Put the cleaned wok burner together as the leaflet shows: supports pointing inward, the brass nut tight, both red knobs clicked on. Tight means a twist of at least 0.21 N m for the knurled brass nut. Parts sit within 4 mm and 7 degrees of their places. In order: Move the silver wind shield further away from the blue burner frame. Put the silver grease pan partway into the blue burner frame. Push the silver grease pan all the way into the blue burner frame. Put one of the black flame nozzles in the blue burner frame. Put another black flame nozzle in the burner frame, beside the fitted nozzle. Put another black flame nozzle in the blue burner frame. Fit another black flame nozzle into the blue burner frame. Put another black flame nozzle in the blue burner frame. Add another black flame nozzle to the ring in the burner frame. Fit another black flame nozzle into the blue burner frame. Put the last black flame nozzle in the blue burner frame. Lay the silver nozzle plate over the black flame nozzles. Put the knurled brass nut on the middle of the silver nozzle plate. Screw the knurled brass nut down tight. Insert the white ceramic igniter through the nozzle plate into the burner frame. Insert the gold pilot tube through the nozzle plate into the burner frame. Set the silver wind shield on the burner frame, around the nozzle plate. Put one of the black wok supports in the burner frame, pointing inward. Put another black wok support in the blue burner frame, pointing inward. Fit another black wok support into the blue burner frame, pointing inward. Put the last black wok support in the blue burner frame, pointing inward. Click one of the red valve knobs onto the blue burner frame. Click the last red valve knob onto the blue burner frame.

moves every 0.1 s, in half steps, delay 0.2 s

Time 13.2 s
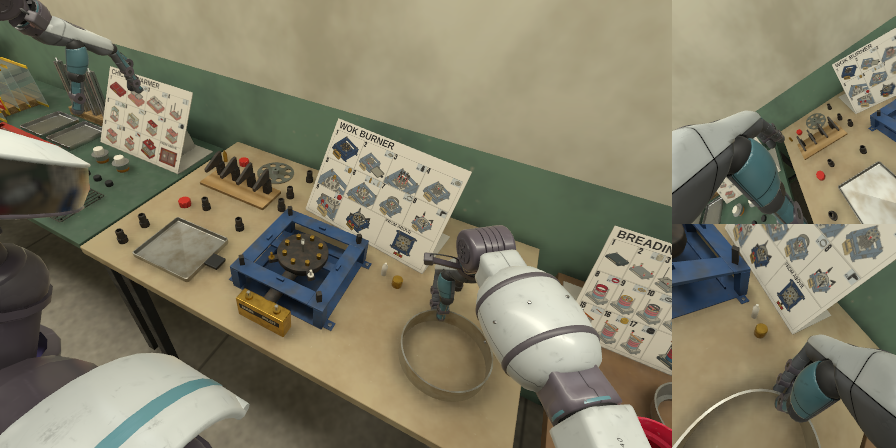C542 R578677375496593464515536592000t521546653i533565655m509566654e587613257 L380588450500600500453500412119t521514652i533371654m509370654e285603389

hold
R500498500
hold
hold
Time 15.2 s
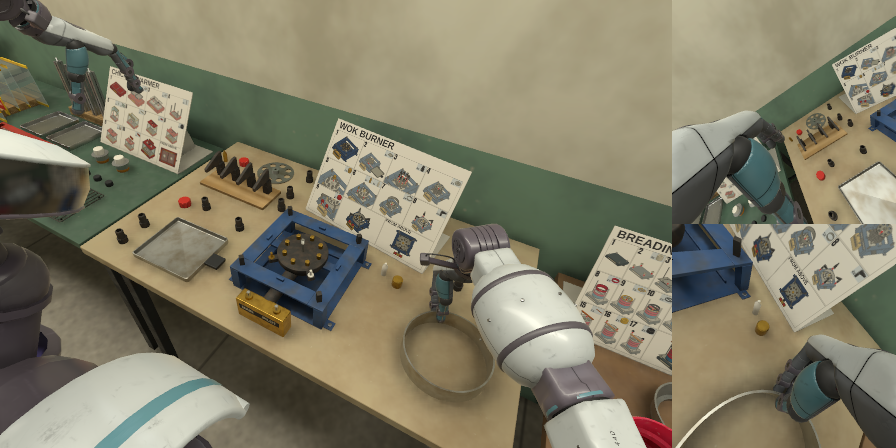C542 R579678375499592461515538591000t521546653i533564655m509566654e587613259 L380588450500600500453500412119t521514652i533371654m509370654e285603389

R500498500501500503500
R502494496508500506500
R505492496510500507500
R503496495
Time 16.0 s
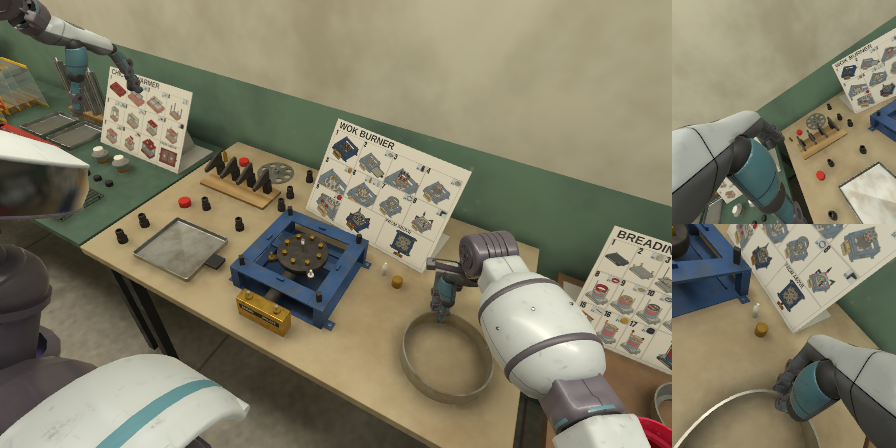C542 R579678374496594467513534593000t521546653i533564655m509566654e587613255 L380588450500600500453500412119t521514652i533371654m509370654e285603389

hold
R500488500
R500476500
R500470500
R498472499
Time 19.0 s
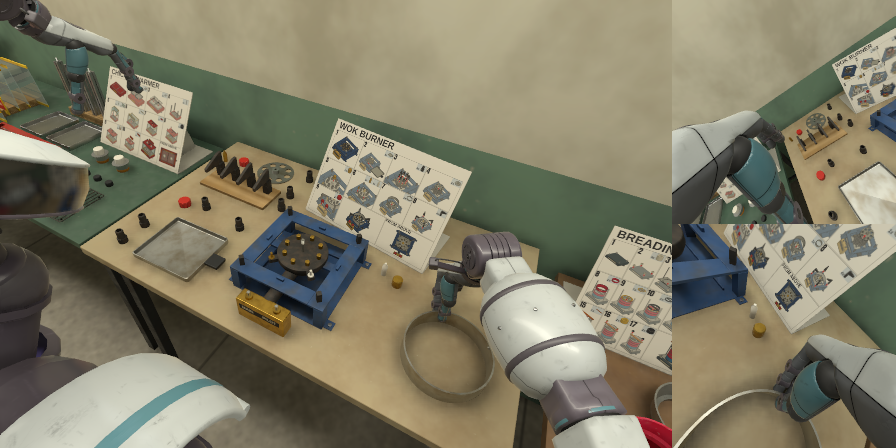C542 R580678375494594467514533593000t521547653i533564655m509566654e586614255 L380588450500600500453500412119t521514652i533371654m509370654e285603389

Rt500499500i500501500m500501500 L494476477500506500500t500491501i500511500m500510500
L490494463500510500500t500490501i500510500m500510500
Rt500500499i499501500m500501500 L487502455500514500500t500490500i501510500m500510500e465484459
Ri500501500m500502500 L489508460500514500500t500490500i501510500m500511500e475502469
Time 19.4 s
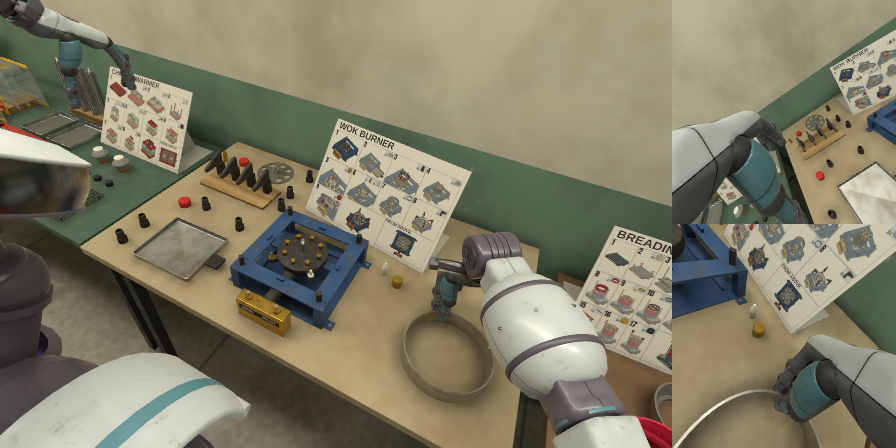C542 R580678375494594468514533593002t521544654i534566655m509567654e586613254 L380585447500600500451500413105t522506653i533382655m509378654e286602390

Rt500496500i500505500m500505500 L493520474498512499500t500490500i500511500m500511500e488518480
Rt500491500i500510499m500510500 L497530485498512499500t500490500i500511500m500511500e498538490
Rt500490500i500517499m500512500 L498530487498512499500t500489500i500511500m500511500e509554500
Rt500489500m500511500 L496532487500512500500t500490500i500511500m500511500e519566507
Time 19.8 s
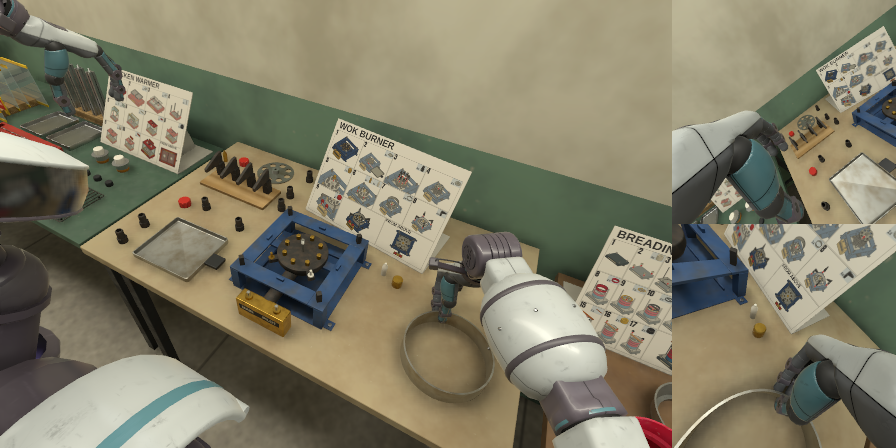C542 R580678375494594468514533593007t521542653i533569655m509571654e586614255 L378587440500600500443500418079t522493653i534395655m509392654e280602383

Rt500490500i500511500m500510500 L496530487499510502500t500491500i500511500m500511500e519560507
Rt500489500i500509500m500510500 L497538485499512502500t500491500i500505500m500511500e519564503
Rt500489500i500510500m500511500 L496560482499522502500t500491500i500505500m500505500
R500496500t500490500i500509500m500509500 L494590477499532502500t500491500i500504500m500505500
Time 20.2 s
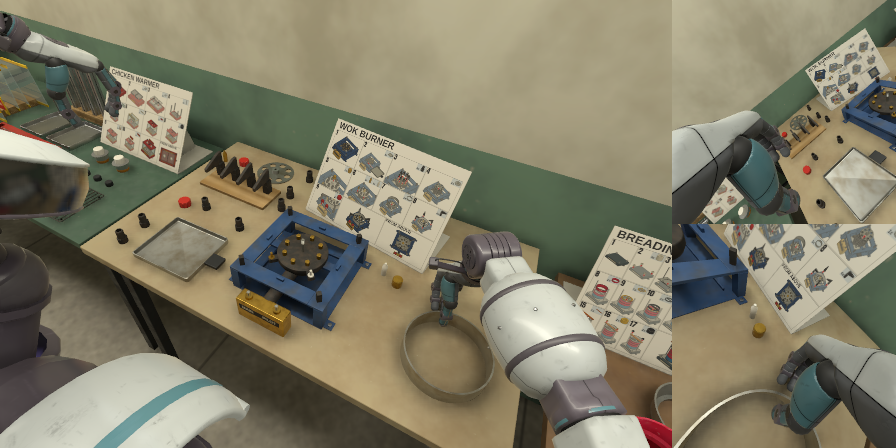C542 R580678375494594467514533593036t521529653i533586654m509585654e586614255 L377593437500600500437500422053t522481654i534409655m509406654e283615384

R500480500t500495500 L494604477500536500500t500497499m500503499
R497460501t500499500 L496604478500534500500t501485497i499510498m500510498
R498434499501496498500 L495592479499532502500t500499500i500501500m500502500e501570446
R496414498503492499500 L496576482499526502500t500495500i500502500m500502500e478528443
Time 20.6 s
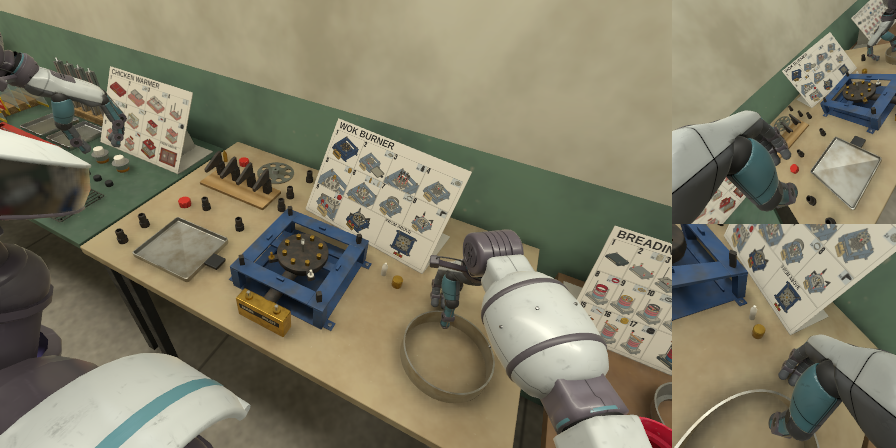C542 R580676375494594467514533593056t521519653i533596654m509596654e587613254 L377611433501600501422501438039t522472653i534414655m509413654e289637381

R485400499504484500500 L496556487499520502500t499505501i500495501m500497501e478512455
R463404501504480500500 L498540490500514500500
R428430503504476500500 L499520497
R398462505504476500500 L500510500t500501500
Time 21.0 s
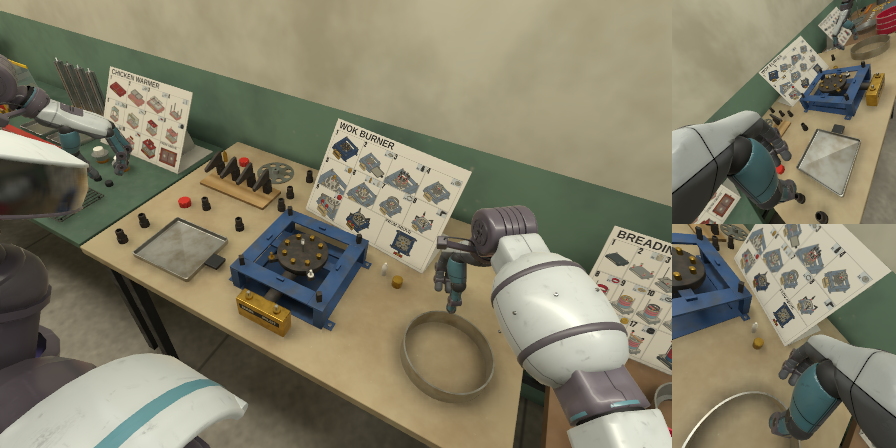C542 R577658375497595470507530595056t521520653i533596654m509596654e587609254 L376625430500600501412500452033t522469653i533415654m509415654e288648370

R383486504504476500500
R380496505505476503500e500504525
R379502502505476503500
R380500505505478503500
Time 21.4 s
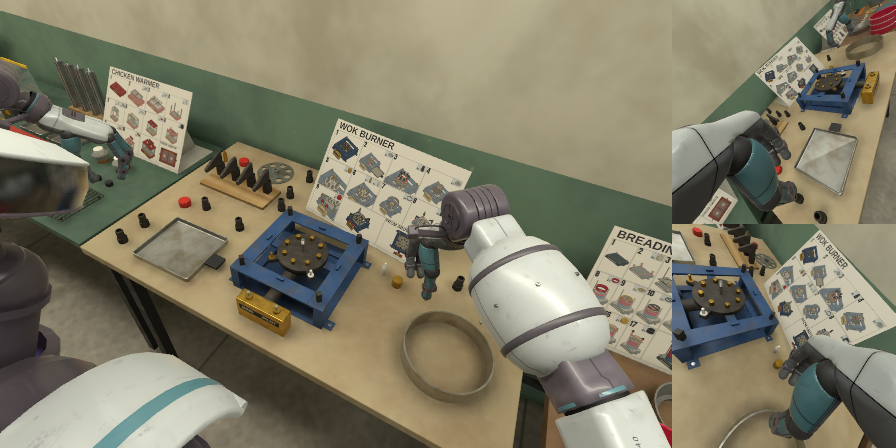C542 R558651376503596473491527596056t521520653i533596654m509596654e587608256 L376627429500600500411500454036t521470653i533414655m509414654e288650368

R380500505505478503500
R380500505505476503500
R381500503505476503500
R380500505507476504500e493516557
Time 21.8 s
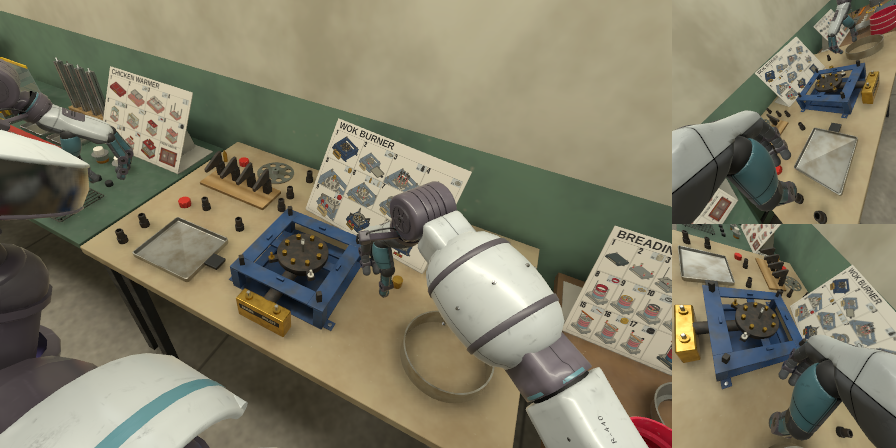C542 R534651377506597478476523594056t521520653i533596654m509596654e587610263 L376627429500600500411500454036t521470653i533414655m509414654e288650369

R381500508506476505500e491514565
R383500513506476505500
R385500521504476505500
R388502529505476503500
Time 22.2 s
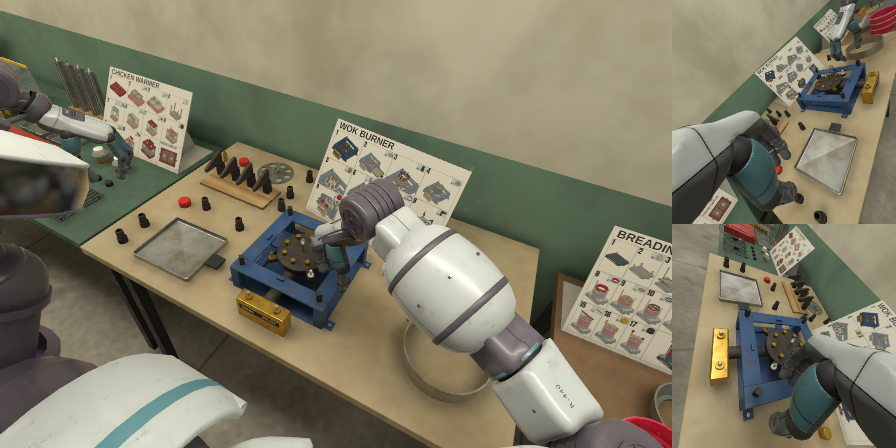C542 R510651379508598483459518590056t521520653i533596654m509596654e586614275 L376627429500600501411500454036t521470653i533414655m509414654e288650369

R389500539505478503500
R391500545506478505500e462522604
R394500551506476505500e457518604
R395500554506476505500e452518601
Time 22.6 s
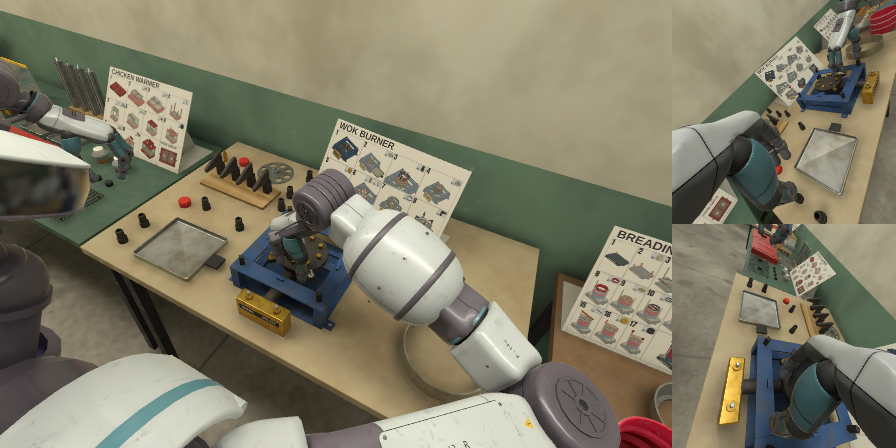C542 R487651386508599488445515582056t521520653i533596654m509596654e581619294 L376627429500600500411500454036t521470653i533414655m509414654e288650369

R396500556506476505500e446518600
R396498556506476505500
R397500555506476505500
R397502555506478505500
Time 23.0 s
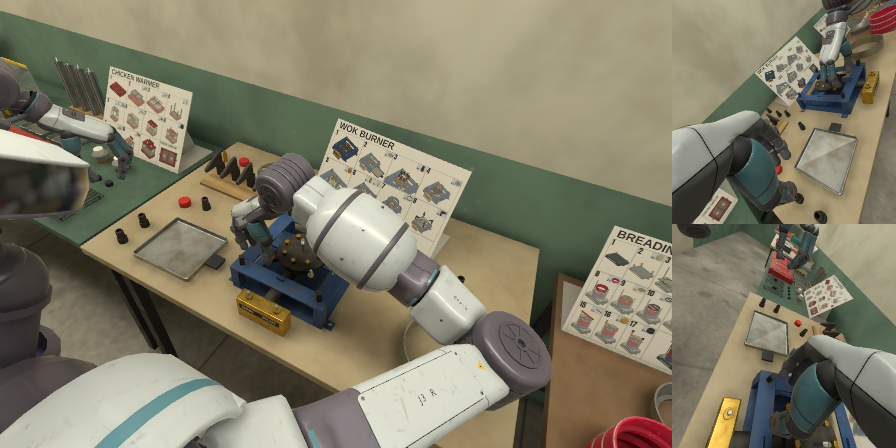C542 R466651397507599493431510572056t521520653i533596654m509596654e571623316 L376627429500600500411500454036t521470653i533414655m509414654e288650369

R397508555506478505500
R403522551503476506500e434518571
R421552543503476506500
R445578532505478507500
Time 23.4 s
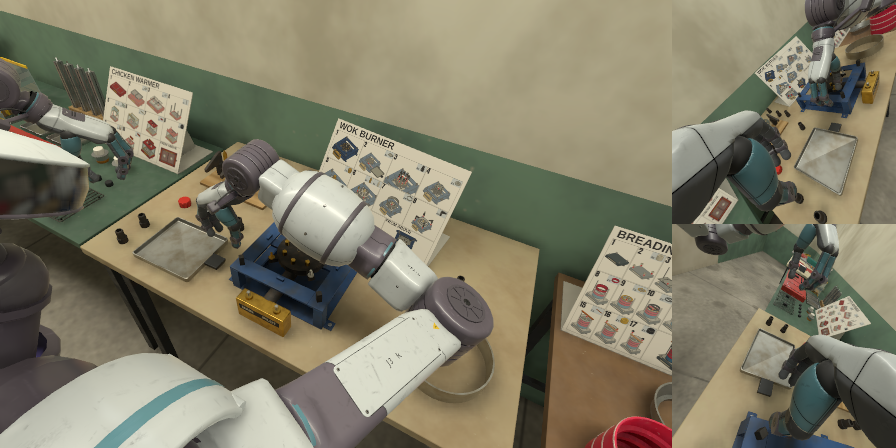C542 R445652408505600497420506560056t521520653i533596654m509596654e557626335 L376627429500600500411500454036t521470653i533414655m509414654e288650369

R472590515505480507500
R493582505504484505500
R503566499503490504500
R503548499
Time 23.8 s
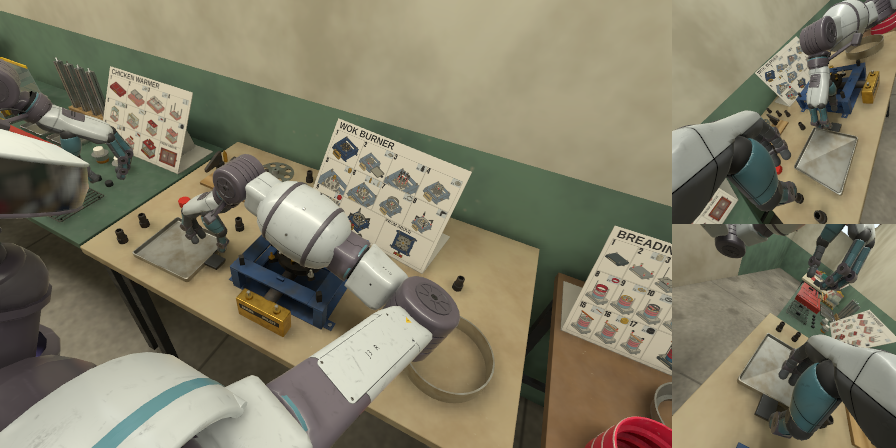C542 R434667414501600499412502547056t521520653i533596654m509596654e548634341 L376627430500600500411500454036t521470653i533414655m509414654e288650369

R501526498
hold
hold
R502502501t500501500
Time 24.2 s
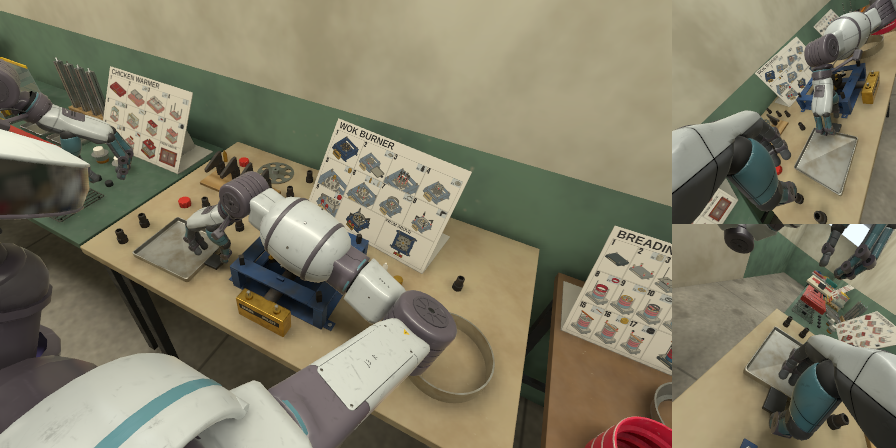C542 R435675414500600500411500545056t521520653i533596654m509596654e547640338 L376627429500600501411500454036t521470653i533414655m509414654e288650368

R503510499t500504500i500497500m500496500
R503520499500498500500t500505500i500496500m500495500
R501528498t500505500i500496500
R500530500t500504500i500496500m500495500e501508494
R500522500t500503500i500496500m500495500
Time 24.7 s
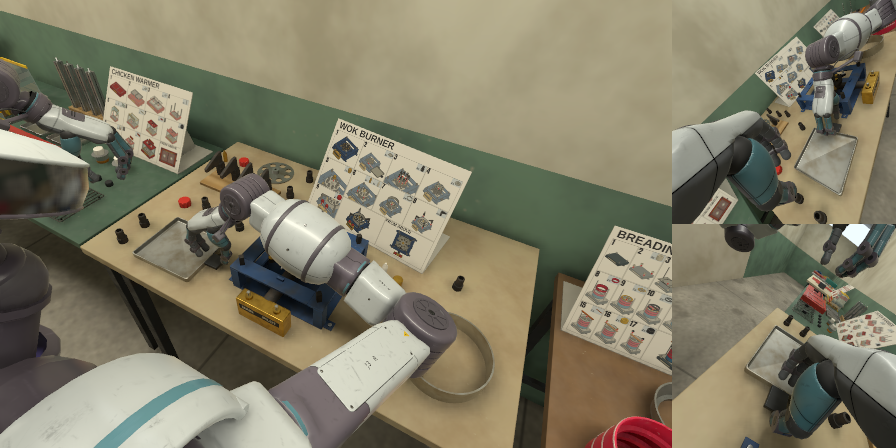C542 R435677414500600500410500544050t521523653i533594654m509593654e547641337 L376627429500600501411501454036t521470653i533414655m509414654e288650368

Rt500503500i500496500m500495500
Rt500503500i500496500m500501500
Rt500499500i500496500
Rt501506499i500498500m500496499
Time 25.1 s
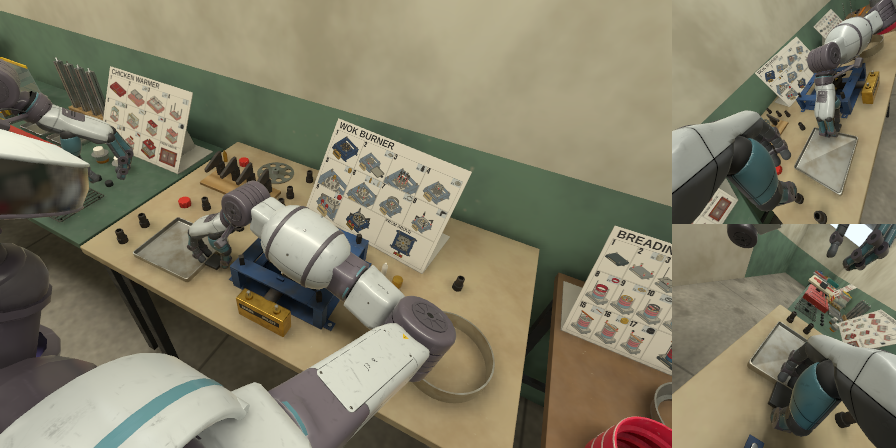C542 R435681414500600500410500544041t521527653i533589654m509588655e547643336 L376627429500600500411500454036t521470653i533414655m509414654e288650368

Rt502521495i499491498m500488497
Rt503535490i498485496m499482494
Rt504538487i498482495m499482493
Rt504538487i498481495m499481493
Rm499480493
hold
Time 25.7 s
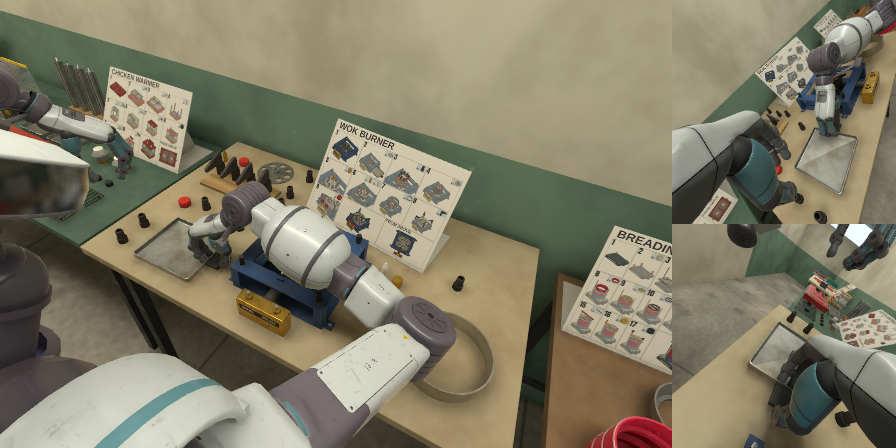C542 R435681414500600500410500544036t521530653i533587654m509587654e547643336 L376627429500600501411500454036t521470653i533414655m509414654e288650368

R500500500
hold
R500490500
R500472500
R502448501
R500422500500500500500
R500404500
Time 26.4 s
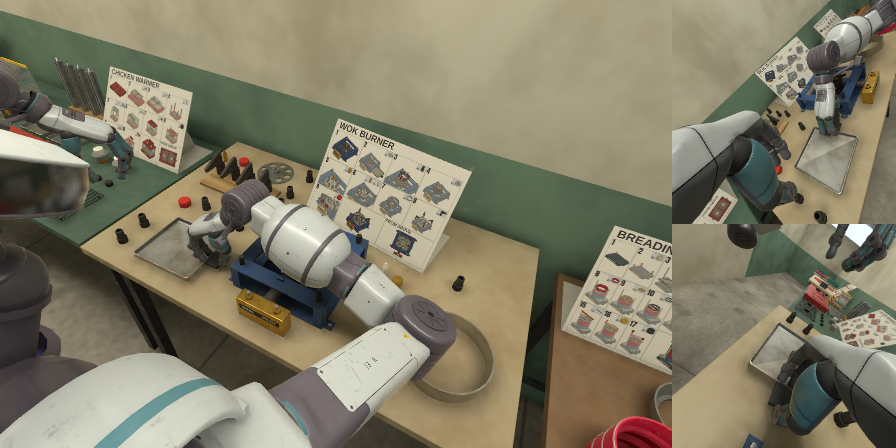C542 R435679414500600500410501544036t521530653i533587654m508587655e548642337 L376627429500600500411500454036t521470653i533414655m509414654e288650368

R498388499501500498500e504438531
R505390498497500496500t502515495i500490498m500489497e505434530
R515388497t501510497i500490498e509430523
R523414494t497479509i502508503m501509506
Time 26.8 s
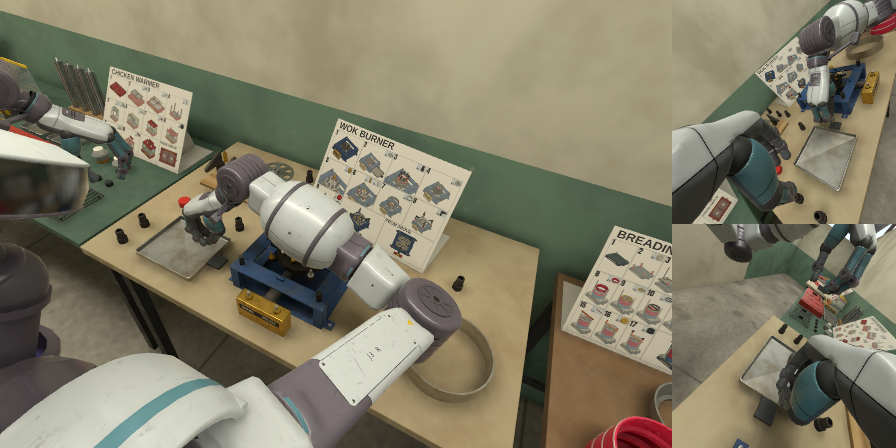C542 R435661413501600500410501544000t524560644i532572651m508569648e548633341 L376627429500600500411500454036t521470653i533414655m509414654e288650368

R517456493t497482508i501505503m501507506
R506492497498500499500t497488507i501502503m501504505
Rt499500502i500498501
Rt500504501i500495500m500495500
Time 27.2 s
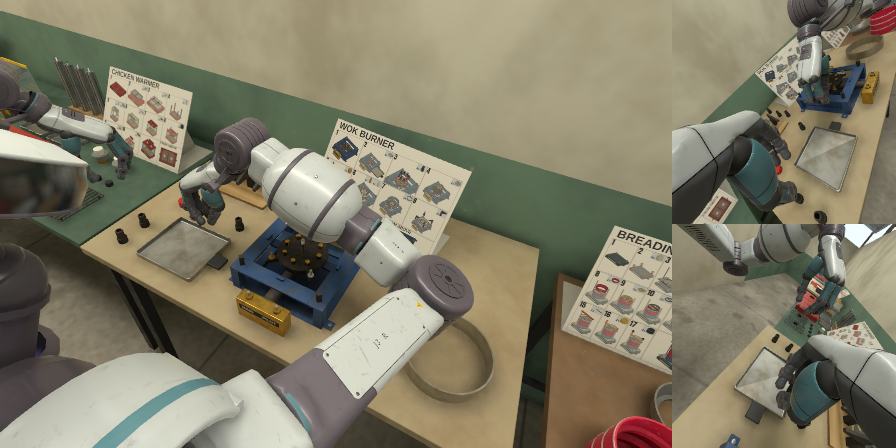C542 R438644412502600499410502544007t522547651i534576654m509573653e551622343 L376627429500600501411501454036t521470653i533414655m509414654e288650368

Rt500505500i500493500m500495500
Rt500505500i500494500m500495500
R500496500t500496500i500501500m500504500
R497486501t500491500i500506500m500509500
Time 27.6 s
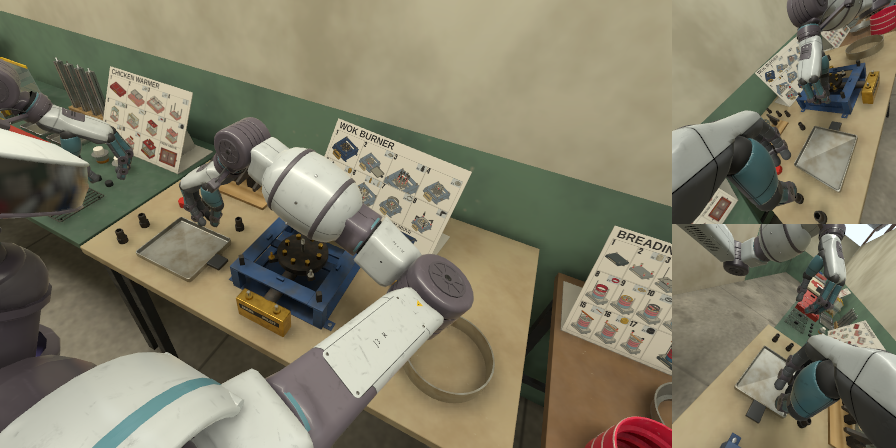C542 R438644413503600499410503544002t521548653i534572655m509569655e550622344 L376627429500600500411500454036t521470653i533414655m509414654e288650368

R494490503t500487500i500510500m500512500
R492528503t500488500i500511500m500511500
R495572502501502503500t500488500i500511500m500511500
R497604501t500488500i500511500m500511500
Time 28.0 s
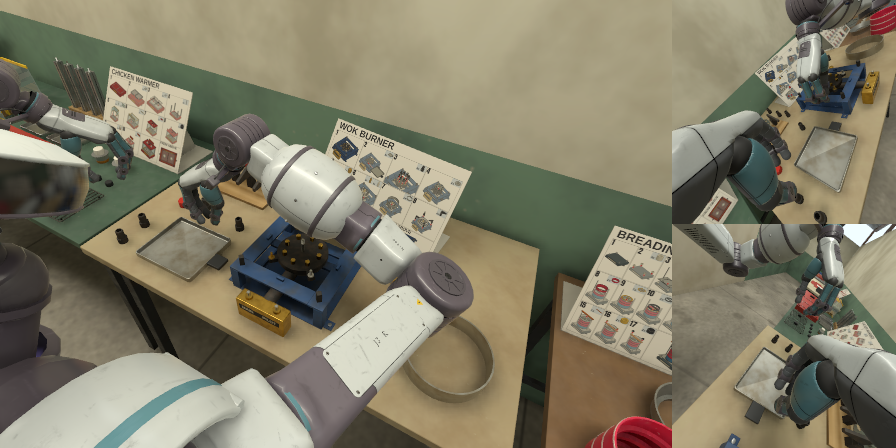C542 R438642413503600499410503544014t521541653i534575655m509576655e550621344 L376627429500600501411500454036t521470653i533414655m509414654e288650368

R497610501503504504500t500488500i500511500m500511500
R497600501t500489500i500510500m500510500e499554472
R498582499503502504500e500542475
R498562499e500530482
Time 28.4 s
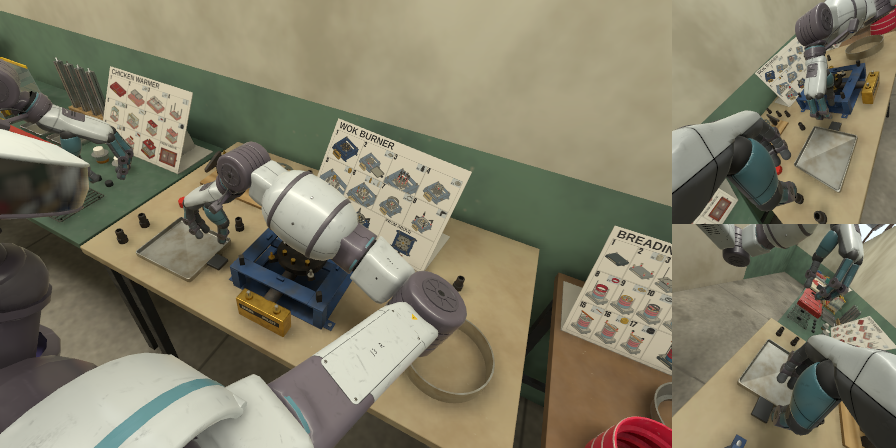C542 R437660413501600499411501545042t521527653i534589655m509590655e549632340 L376627429500600500411500454036t521470653i533414655m509414654e288650368

R500546500
R500522500
hold
hold
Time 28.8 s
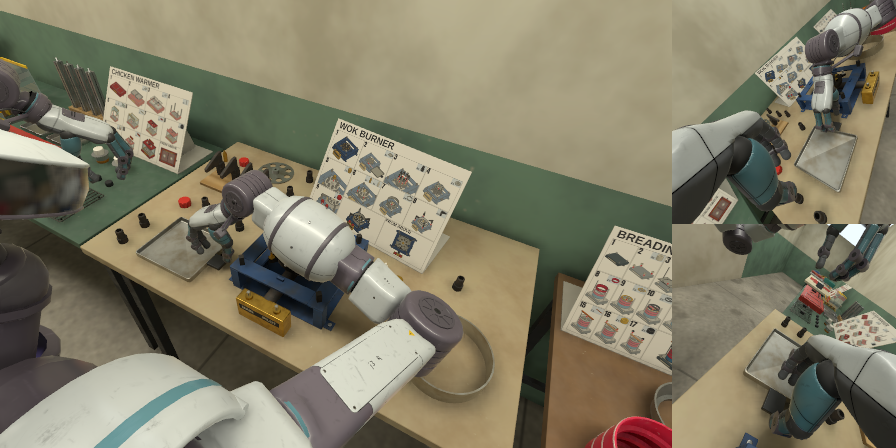C542 R437674413500600500411500546056t521520653i534596655m509596655e549639336 L376627429500600501411500454036t521470653i533414655m509414654e288650368

R499510502t501505500i500497500m500497500
R499520502499500497500t501508500i500494500m500495500
R499532502i500494500m500495500
R500532500500500500500t500505500i500494500m500495500
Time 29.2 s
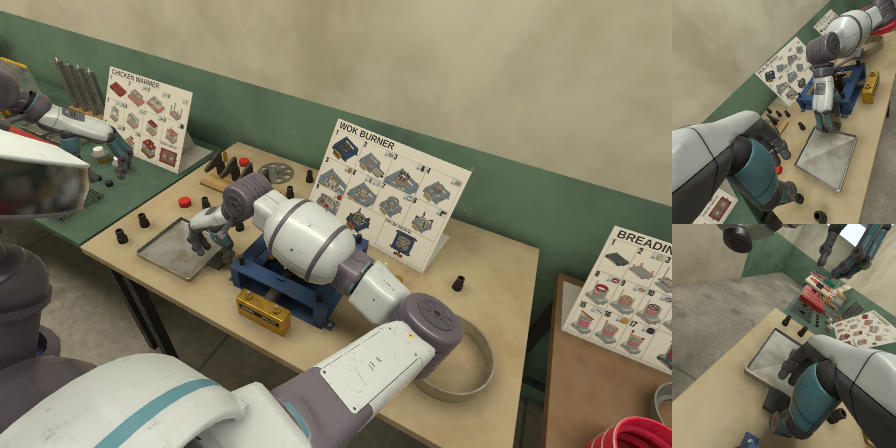C542 R437675413500600500411500546054t521520653i534595655m509596655e549640336 L376627429500600501411501454036t521470653i533414655m509414654e288650369

R498524499t500504500i500494500m500495500
Rt500504500i500493500m500495500
R500500500t500505499i499495499m500497499
Rt501521495i498489497m499492497
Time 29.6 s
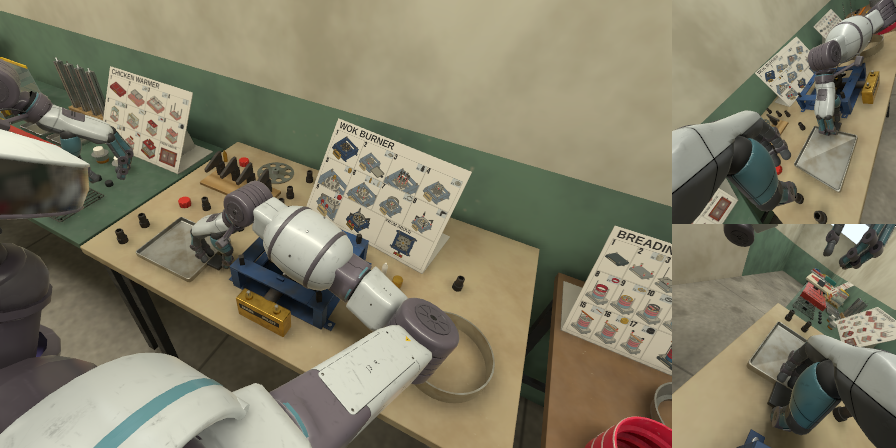C542 R436681413500600500411500546041t522528653i534588655m509589655e548643335 L376627429500600500411500454036t521470653i533414655m509414654e288650369

Rt503535489i498483495m499485495
Rt504539486i498480494m499483494
Rt504539486i498478493m499482493
hold
Rm499481493
Ri497478494
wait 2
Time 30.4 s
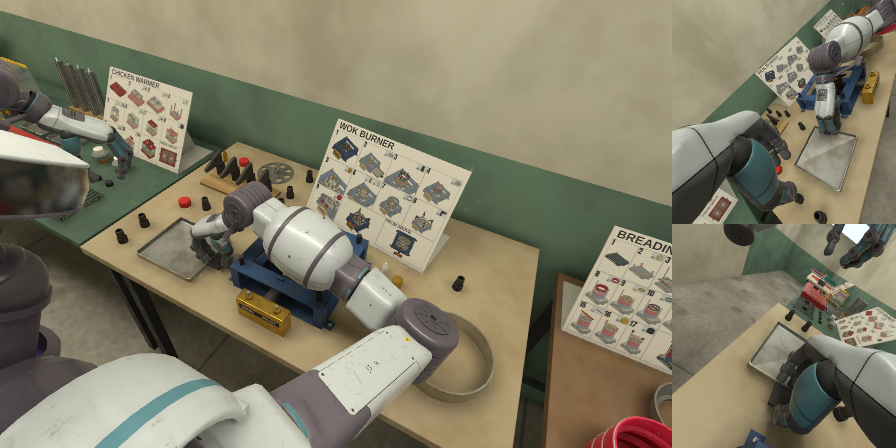C542 R436681413501600500411501546036t521530653i534587655m509587654e548643335 L376627429500600501411500454036t521470653i533414655m509414654e288650369

R500482500500500500500
R500460500
R499432502
R498418499498500499500t503522492i499486496m500488497
R500400500499500497500i499489497m500494500e502440530
R500410500499500497500t498478509i502508503m501510506
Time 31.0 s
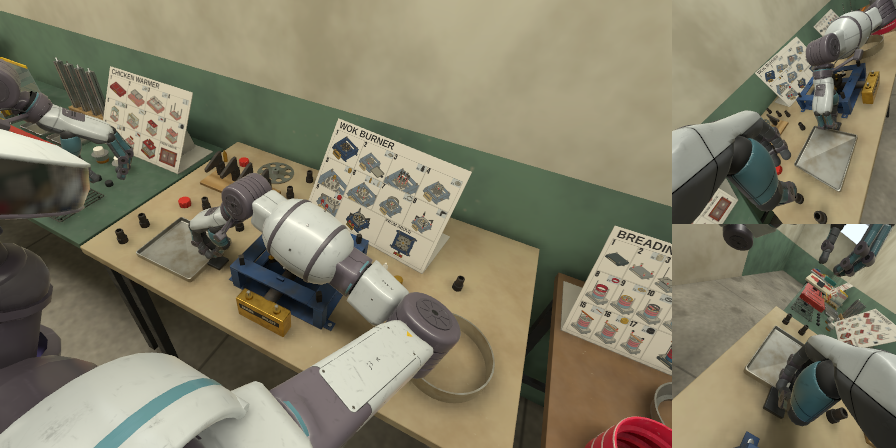C542 R436674413501600500411501546000t523559644i532571651m508570648e549639337 L376627429500600500411500454036t521470653i533414655m509414654e288650369

R499448502t498481508i501504503m501507506
Rt498487506i501502502m501503504
Rt499501502i500497501
Ri500495500m500495500
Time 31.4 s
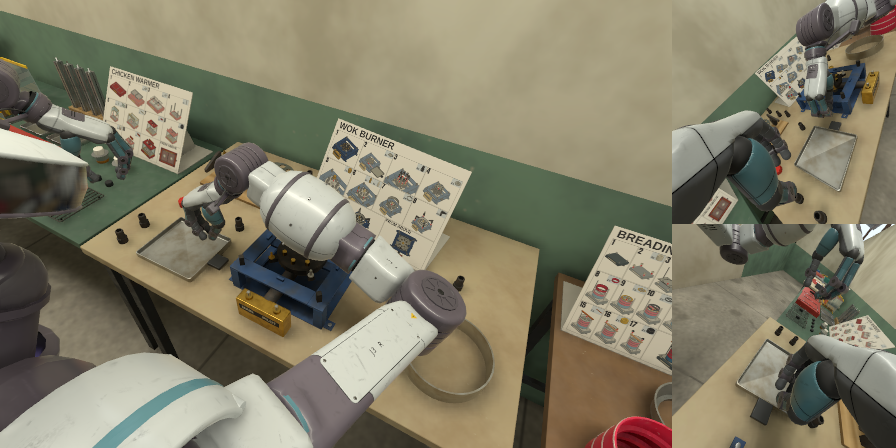C542 R436657413502600500411502546008t522546651i533575654m509575653e549630341 L376627429500600500411500454036t521470653i533414655m509414654e288650368

R500500500t500505500i500495500m500495500
Rt500499500i500499500m499500500
R500490500t500494500i500505500m500505500
R502482501t500489500i500509500m500510500
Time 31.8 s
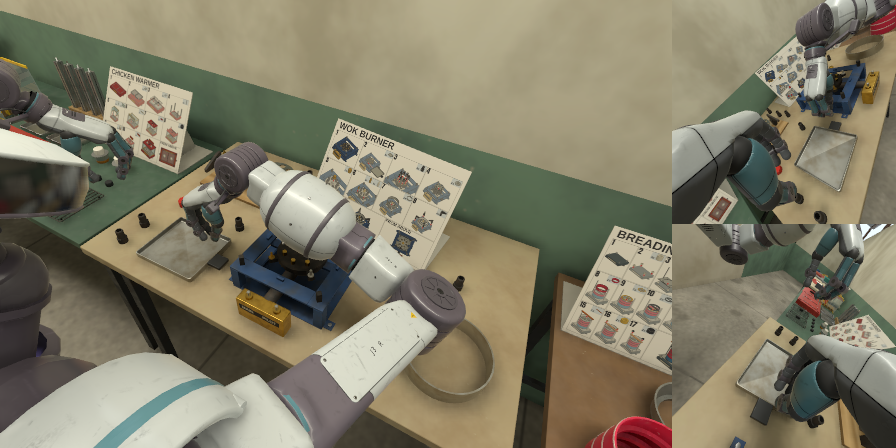C542 R436657414502600499411502546003t521547653i534571655m509570655e549630342 L376627429500600500411500454036t521470653i533414655m509414654e288650368

R503504499t500488500i500511500m500511500
R503546499501500503500t500488500i500511500m500511500
R503576499t500489500i500511500m500511500
R504582500501498503500t500489500i500511500m500511500
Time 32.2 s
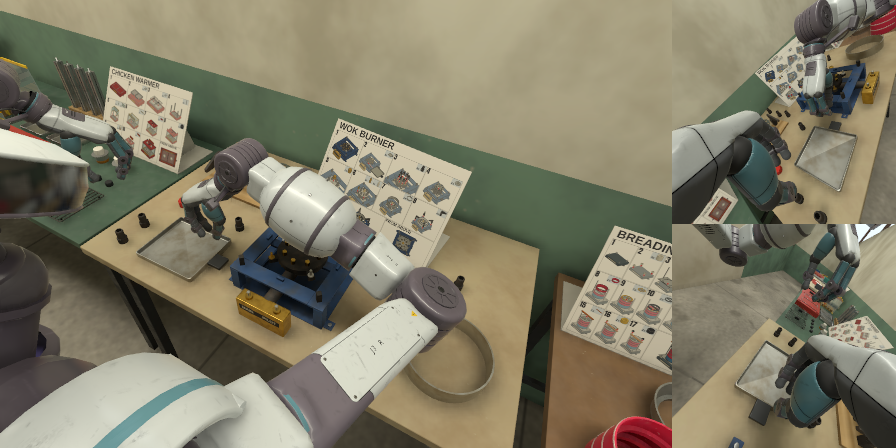C542 R437656414502600499411502546020t521538653i534578655m509579654e549629342 L376627429500600501411501454036t521470653i533414655m509414654e288650368

R502566501t500489500i500511500m500511500
R502550501
R500530500
hold
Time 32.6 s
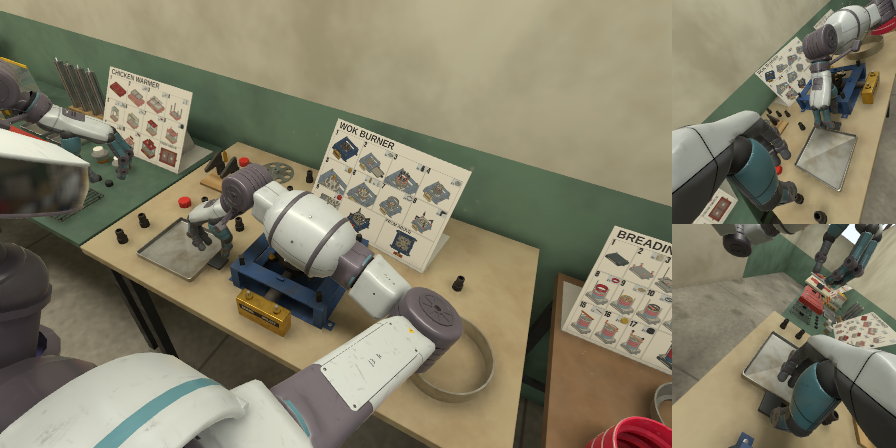C542 R437671413500600500411500545048t521524653i534592655m509593654e549638337 L376627429500600500411500454036t521470653i533414655m509414654e288650368

hold
hold
R500500500
R500506500
